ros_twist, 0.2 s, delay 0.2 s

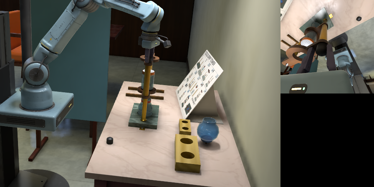R 579 -70 314, 0 0 -100, -33 -95 0, 36. Camera 670 -1548 702, -7 94 -35, 99 10 7

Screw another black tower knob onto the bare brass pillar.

twist: {linear: {x: -0.004, y: -0.003, z: 0.084}, angular: {x: 0.00, y: 0.00, z: 0.00}}
gripper: {position: 0.036}
